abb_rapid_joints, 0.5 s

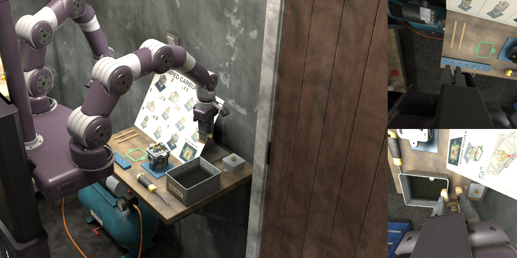R joints -5 36 39 59 0 46 -102, 538 -147 189, 1 0 -100, 95 30 1, 33. L joints 14 14 45 99 0 21 -14, 379 268 181, 1 0 -100, -1 -100 0, 12. Torso joints 864. Base. Camera -500 -1341 1255, 53 64 -55, 77 -63 0
T_ROB_R: MoveAbsJ [-5.2,35.8,38.9,58.9,-0.4,45.7,-102.0], vmax, fine, tool0;
T_ROB_R: g_MoveTo 33.5;
T_ROB_L: MoveAbsJ [13.9,13.7,45.1,99.4,-0.2,21.1,-14.2], vmax, fine, tool0;
T_ROB_L: g_MoveTo 11.8;
Set_torso [863.8];
Set_base [0.0,0.0,0.0];

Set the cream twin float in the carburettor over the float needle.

T_ROB_R: MoveAbsJ [-18.2,25.4,45.8,70.3,-0.2,38.1,-132.7], vmax, fine, tool0;
T_ROB_R: g_MoveTo 30.7;
T_ROB_L: MoveAbsJ [14.0,13.8,45.1,99.4,-0.1,21.1,-14.3], vmax, fine, tool0;
